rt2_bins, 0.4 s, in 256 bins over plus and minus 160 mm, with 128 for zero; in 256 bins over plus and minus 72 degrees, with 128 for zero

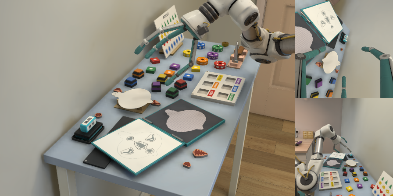R 583 -43 172, 60 48 -64, 78 -18 59, 138, tips 0 -75 199, 65 38 200, -65 38 199. Base. Camera 169 902 648, 36 -79 -50, -91 -41 0

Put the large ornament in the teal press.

0 142 123 111 103 126 120 54 128 128 128 128 128 128 128 128 128 128 128 128
